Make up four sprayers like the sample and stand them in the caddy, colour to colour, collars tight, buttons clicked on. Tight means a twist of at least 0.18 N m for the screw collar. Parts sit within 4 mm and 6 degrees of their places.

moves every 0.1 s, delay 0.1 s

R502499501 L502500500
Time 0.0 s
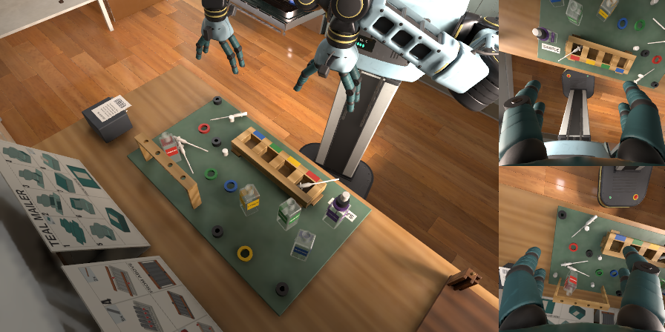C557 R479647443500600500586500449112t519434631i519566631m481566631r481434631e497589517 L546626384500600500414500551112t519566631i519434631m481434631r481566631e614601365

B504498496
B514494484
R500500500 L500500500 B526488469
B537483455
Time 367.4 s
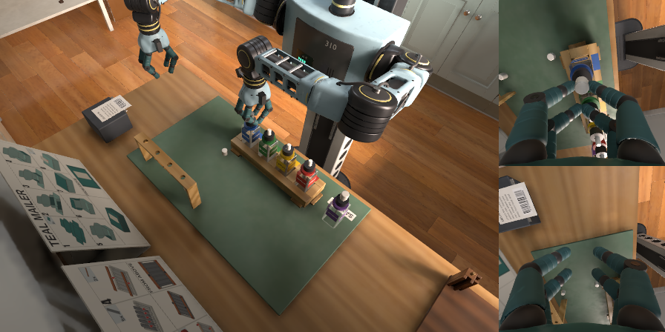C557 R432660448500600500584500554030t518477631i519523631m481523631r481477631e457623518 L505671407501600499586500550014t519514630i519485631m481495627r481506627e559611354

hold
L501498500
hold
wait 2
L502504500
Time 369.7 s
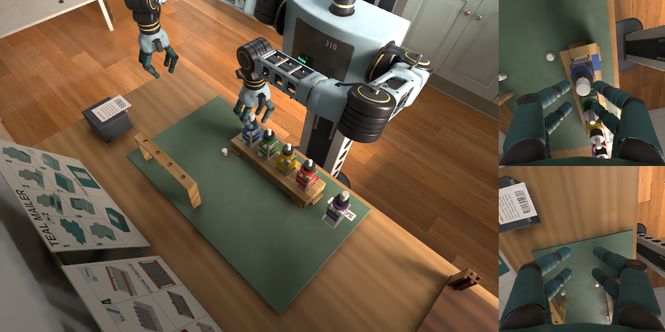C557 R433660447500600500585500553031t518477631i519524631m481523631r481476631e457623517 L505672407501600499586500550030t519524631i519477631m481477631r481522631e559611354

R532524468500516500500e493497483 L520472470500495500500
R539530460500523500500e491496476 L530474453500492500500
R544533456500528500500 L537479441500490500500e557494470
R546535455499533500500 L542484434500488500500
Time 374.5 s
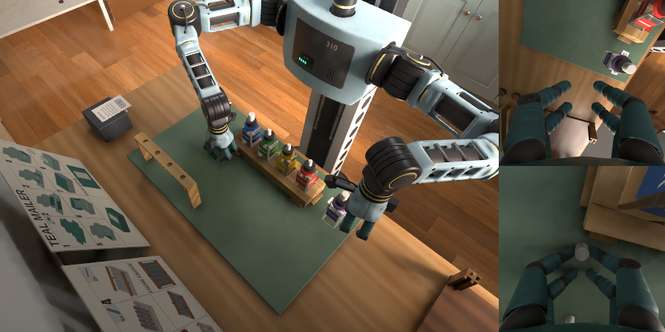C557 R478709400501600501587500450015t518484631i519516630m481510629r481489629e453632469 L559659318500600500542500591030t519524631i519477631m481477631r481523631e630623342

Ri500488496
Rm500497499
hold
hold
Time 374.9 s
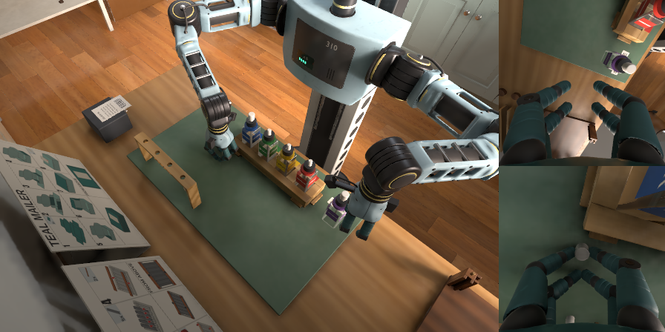C557 R479709400501600501587500450015t518485630i519516631m481506628r481493628e453632469 L559659318500600500542500591030t519524631i519477631m481477631r481523631e630623342

R500489501
R500476501
R503456500500498500500
R508441499500496500500
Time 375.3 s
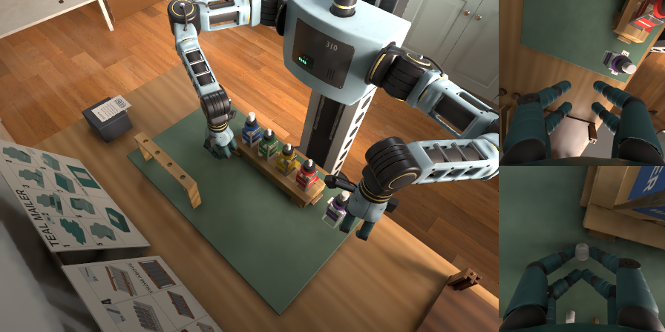C557 R479703400501600501587500450015t518485630i519516631m481506628r481493628e453630470 L559659318500600500542500591030t519524631i519477631m481477631r481523631e630623342

R520431495500493500500
R534430492500490500500e508468485
R549435487500488500500e514468472
R560442485501486500500
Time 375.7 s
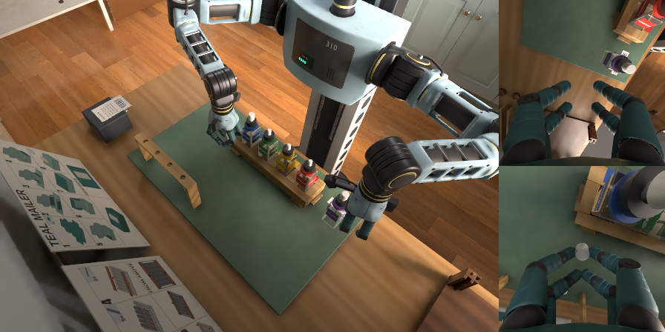C557 R487682397500600500591500458015t518485630i519516631m481506628r481493628e455620467 L559659318501600500542500591030t519524631i519477631m481477631r481523631e630623342

R566452483501487499500
R567461483501488499500
R558471486500491499500
R546481490500494499500
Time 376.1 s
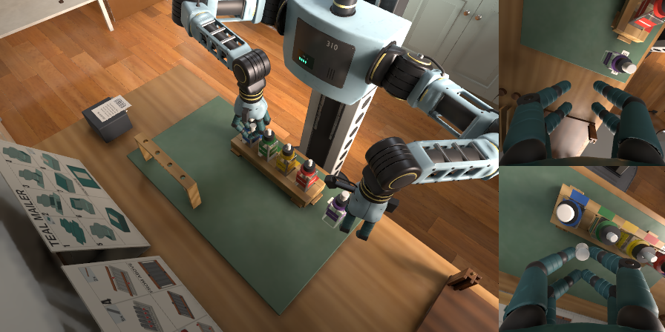C557 R507668392500600501596500471015t518485630i519516631m481506628r481493628e462613454 L560660318500600500542500591030t519524631i519477631m481477631r481523631e630622342

R528489494500496499500
R515495498
hold
hold
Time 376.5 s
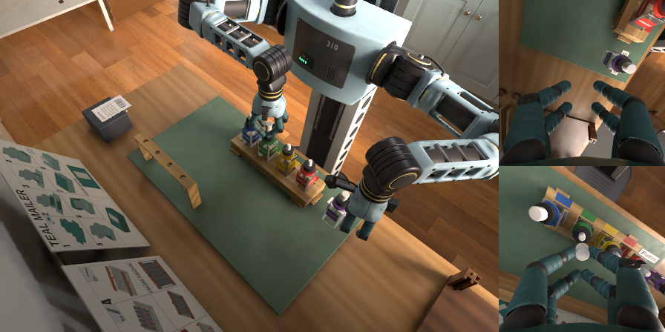C557 R514666390501600501597500474015t518485630i519516631m481506628r481493628e466612449 L559659318500600500542500591030t519524631i519477631m481477631r481523631e630622342

hold
R500502507499500500500t500510497i500484494m500494498r500506498
R501505512498500500500t500515494i500476489m500487493r500513493
R501509512t500516493i500475488m500486492r500514492
R501511509t500517493i500474488m500485492r500515492
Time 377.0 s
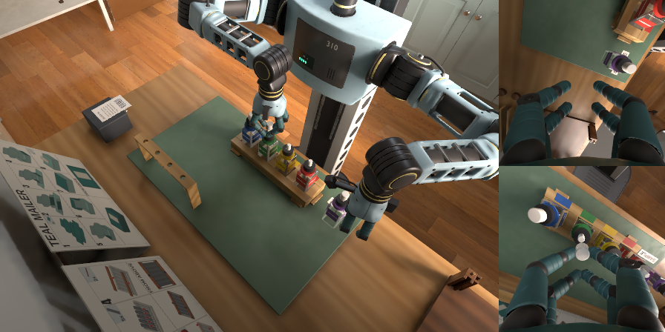C557 R515667392501600500597499474014t518486630i519516631m481505627r481494627e465612451 L560660318500600500542500591030t519524631i519477631m481477631r481523631e630622342

R500513504i500474487
R500513502
R500513501
R501512502
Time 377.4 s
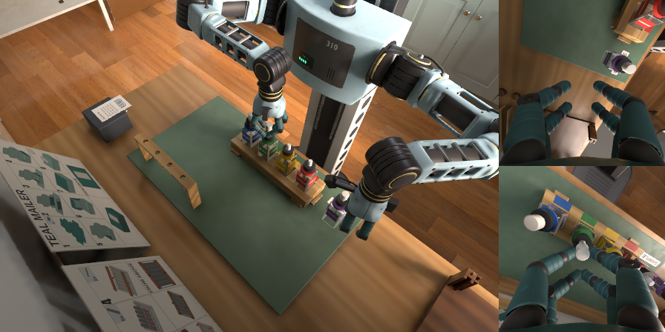C557 R515671393501600500597499474013t518486630i519516631m481505627r481494627e464614451 L559659318500600500542500591030t519524631i519477631m481477631r481523631e630622342

R500509502
R500507502
hold
R500504501
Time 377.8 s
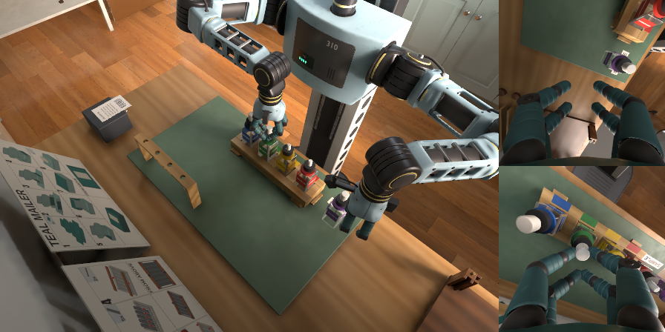C557 R515673393501600500597499474013t518486630i519515631m481505627r481494627e464615451 L560659318500600500542500591030t519524631i519477631m481477631r481523631e630622342

R500500501
R500497501
R500494501
R500491501
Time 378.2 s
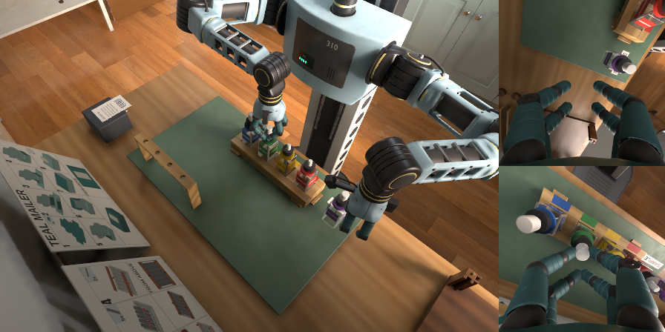C557 R515673393501600500597499474013t518486630i519515631m481505627r481494627e464615451 L559660318500600500542500591030t519524631i519477631m481477631r481523631e630622342

hold
R500494502
hold
hold
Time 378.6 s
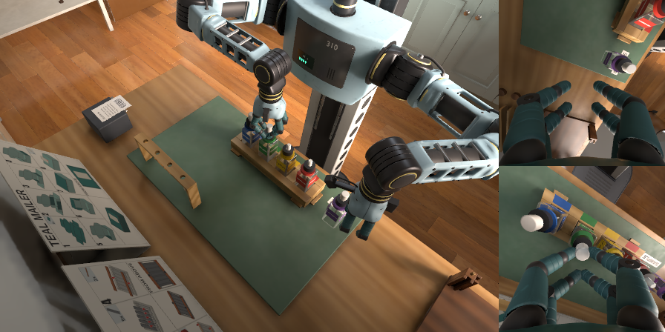C557 R515671393501600500597499474013t518486630i519515631m481505627r481494627e464614451 L559659318500600500542500591030t519524631i519477631m481477631r481523631e630622342

hold
R500504501
R500507501
R500508502
R500506502t500513495i500480491m500489494r500511494
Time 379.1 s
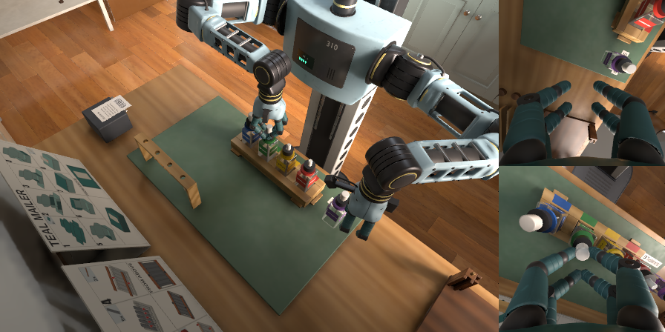C557 R515672393501600500597499474013t518486630i519515631m481505627r481494627e464614451 L559659318500600500542500591030t519524631i519477631m481477631r481523631e630622342

Rt500504498i500493497m500496498r500504498
Rt500499500i500501500m500501500r500499500
Rt500497500i500503500m500503500r500497500
Rt500495500i500505500m500505500r500495500
Rt500492500i500508500m500512502r500490502
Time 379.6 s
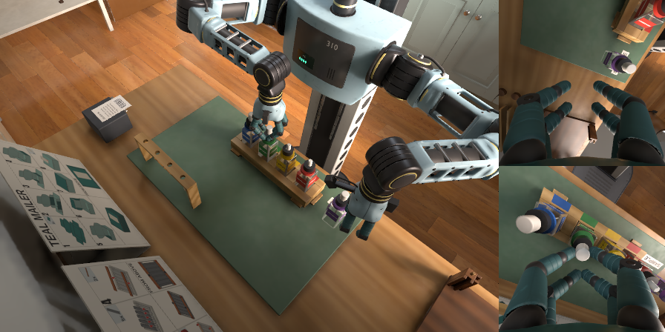C557 R515673393501600500597499474019t518484631i519518631m481507628r481491628e464615451 L560659318500600500542500591030t519524631i519477631m481477631r481523631e630622342

Rm500513502r500489502
Rt500497501i500502501m500512503r500490503
Rr500493502
Ri500499500
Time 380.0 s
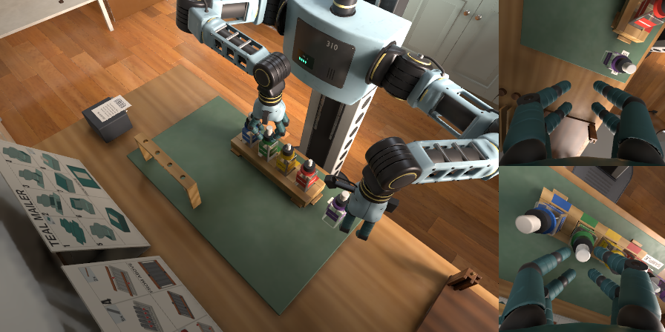C557 R515673393501600500597499474032t518477631i519524631m481518630r481482630e464615451 L559659318500600500542500591030t519524631i519477631m481477631r481523631e630622342

Rm500502501
hold
Rm500501500r500499500
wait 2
R500490501
R500480501
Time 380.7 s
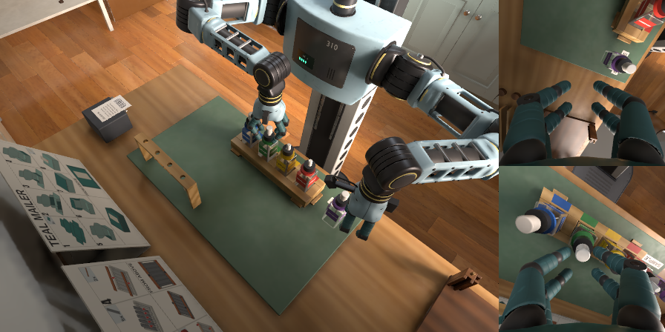C557 R515673393501600500597499474030t518477631i519523631m481523631r481477631e464614451 L559659318500600500542500591030t519524631i519477631m481477631r481523631e630622342

R497469502
R491466504t500499500i500501500m500501500r500499500
R475473508
R458485512
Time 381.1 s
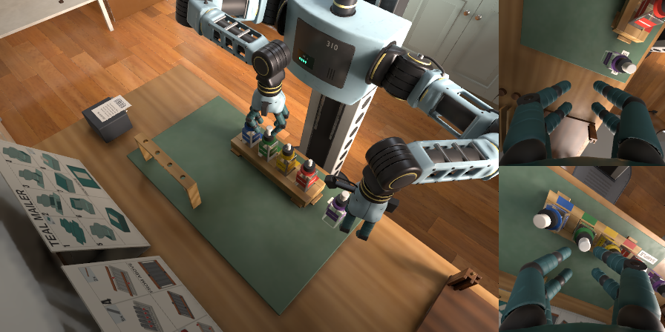C557 R513664393501600500597499474031t518477631i519524631m481523631r481477631e464612452 L560659318500600500542500591030t519524631i519477631m481477631r481523631e630622342

R441499516m500501500
R430509518
R425517519
R424522520
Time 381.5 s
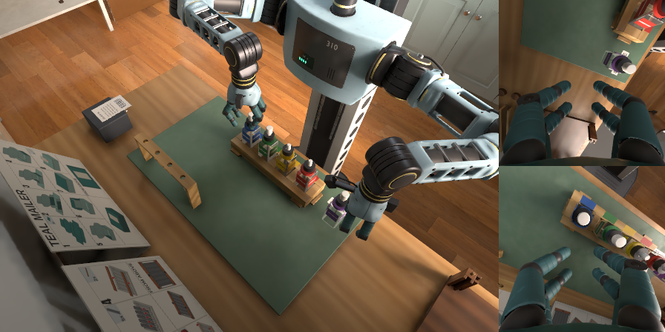C557 R492664398502600499597498474032t518476632i519524631m481524631r481476631e456614466 L559659318500600500542500591030t519524631i519477631m481477631r481523631e630622342

R424525520
R425527520
R425529520
R425530520
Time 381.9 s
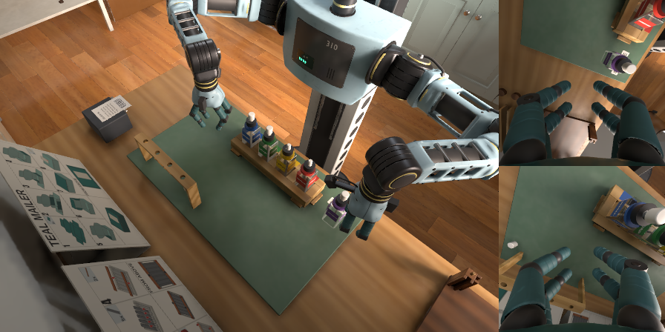C557 R471671403502600499597498474032t518476632i519524631m481524631r481476631e452619476 L559659318500600500542500591030t519524631i519477631m481477631r481523631e630622342

R425531520e496514523
R426533519e498511518
R427534519500501502500e498512512 Le499498500
R428535518
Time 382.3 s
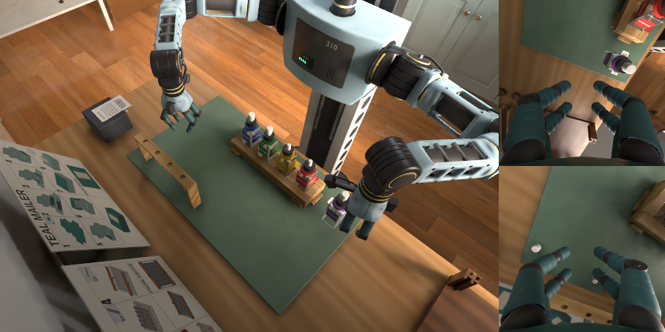C557 R445682409502600500597498474032t518476632i519524631m481524631r481476631e451625486 L559659318500600500542500591030t519524631i519477631m481477631r481523631e630623342

R431536518
R437536517500500502500
R450533514
R465527510
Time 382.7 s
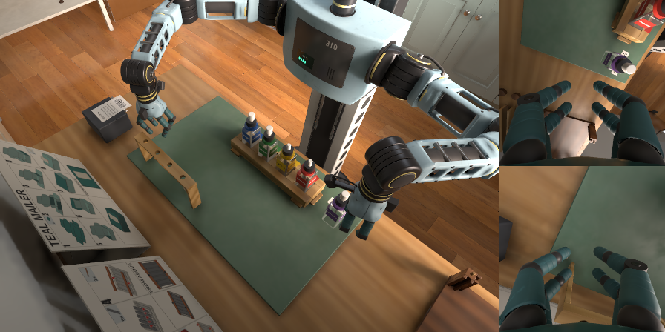C557 R425693414502600500596498474032t518476632i519524631m481524631r481476631e450629486 L559659318500600500542500591030t519524631i519477631m481477631r481523631e630622342

R480518506
R491510503
hold
hold
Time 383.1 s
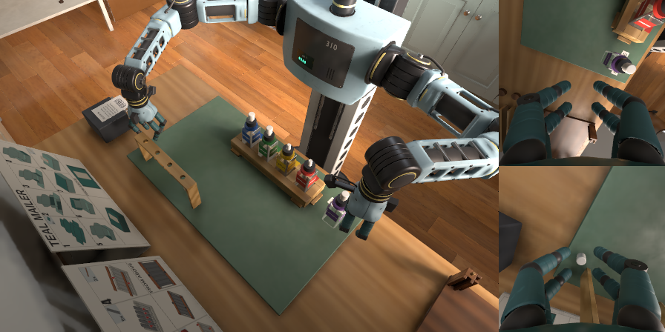C557 R419698415501600500596499474032t518476632i519524631m481524631r481476631e450631485 L559659318500600500542500591030t519524631i519477631m481477631r481523631e630622342

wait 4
R501499500
hold
hold
R501509501
R500518501
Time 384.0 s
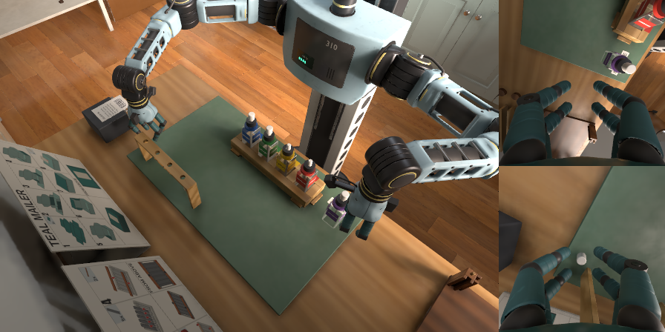C557 R419698415500600500596500474032t518476632i519524631m481524631r481476631e450632484 L559659318500600500542500591030t519524631i519477631m481477631r481523631e630622342

R500526501
R500527501
R500522501
R501516501
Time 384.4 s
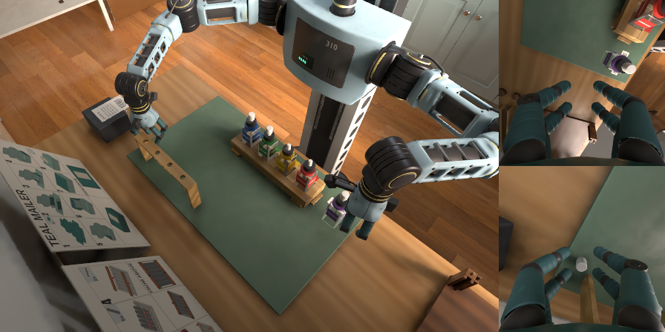C557 R419706415501600500596499474032t518476632i519524631m481524631r481476631e451635483 L559659318500600500542500591030t519524631i519477631m481477631r481523631e630622342

R501509501
hold
hold
Rt500507500i500494500m500494500r500506500
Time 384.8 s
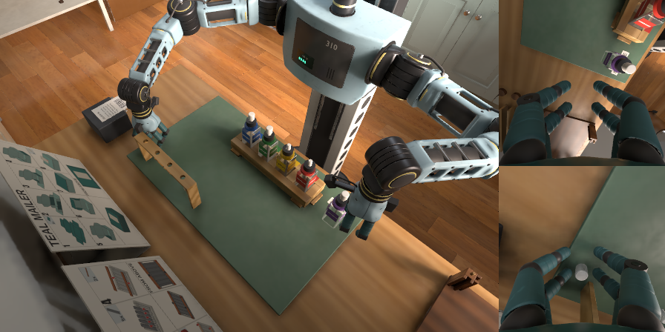C557 R419709415500600500596500474032t518476632i519524631m481524631r481476631e451636483 L559659318500600500542500591030t519524631i519477631m481477631r481523631e630622342

Rt500513500i500488500m500488500r500512500
Ri500488500m500488500
Rt500506499i500495500m500495500r500505500
Ri500498499
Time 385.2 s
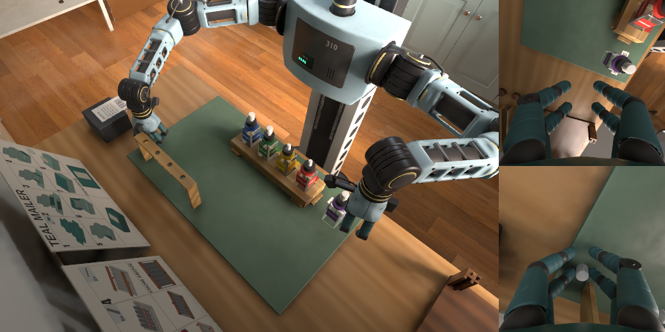C557 R419709415500600500596500474010t518488632i519514631m481516632r481484632e451636483 L559659318500600500542500591030t519524631i519477631m481477631r481523631e630622342

Rt500503498i500496498m500493497r500506497
Rt500507497i500491496m500488495r500512495
Rt500508497i500489495m500485494r500515494
hold
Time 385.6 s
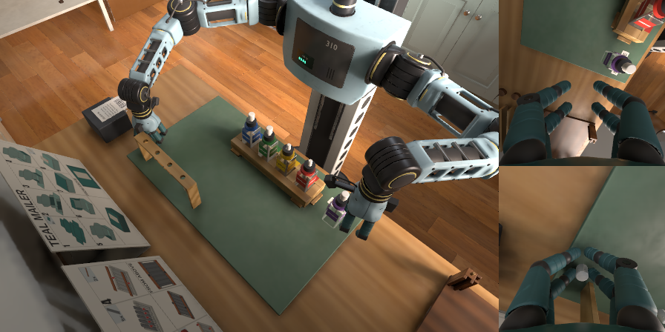C557 R419709415500600500596500474000t518494629i519508628m481515631r481485631e451636483 L559659318500600500542500591030t519524631i519477631m481477631r481523631e630622342

Ri500495498
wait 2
R502489501
R506478500i500495498
R519466496
R536459492
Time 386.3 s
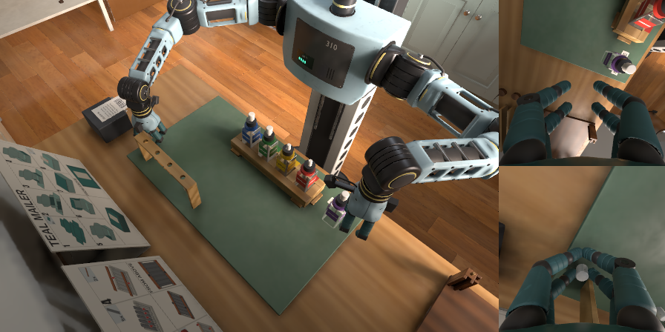C557 R420706415500600500596500474000t518494629i519507628m481515631r481485631e450634484 L559659318500600500542500591030t519524631i519477631m481477631r481523631e630622342

R553456487
R564456485
R571458484e501479496
R575461483e502480489
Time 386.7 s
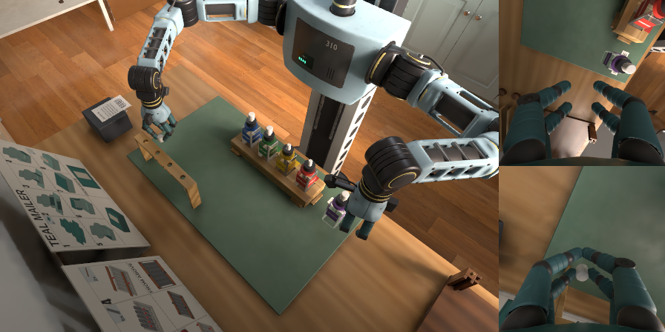C557 R436692411499600499596500474000t518494629i519507628m481515631r481485631e450628486 L559659318501600500542500591030t519524631i519477631m481477631r481523631e630622342

R577463482
R579466482
R579467482
R580469482
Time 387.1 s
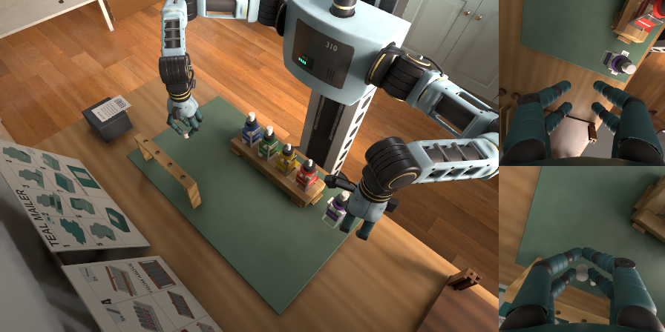C557 R460681405499600499596501474000t518494629i519507628m481515631r481485631e451622480 L559659318501600500542500591030t519524631i519477631m481477631r481523631e630623342

R580471482500499499500
R581472481
R582474481
R582475481
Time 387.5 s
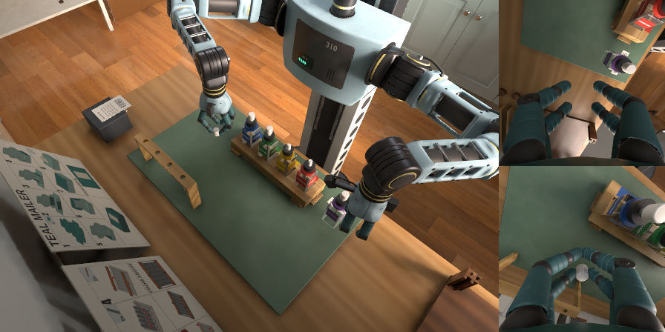C557 R485671399499600499597501474000t518494629i519507628m481515631r481485631e455617467 L559659318501600500542500591030t519524631i519477631m481477631r481523631e630623342

R583477481
R583481481
R581486482
R576492483
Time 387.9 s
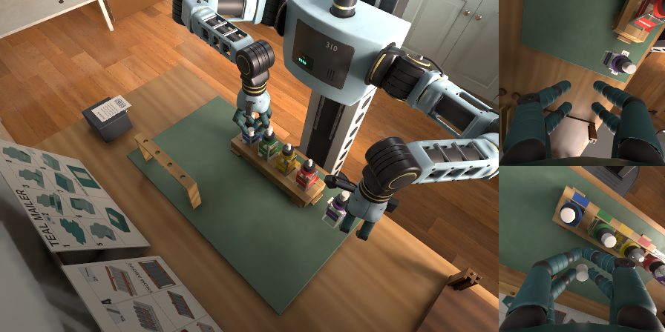C557 R510664392499600500597501474000t518494629i519507628m481515631r481485631e465612451 L559659318501600500542500591030t519524631i519477631m481477631r481523631e630623342

R562501487
R545508491
R526509496
hold
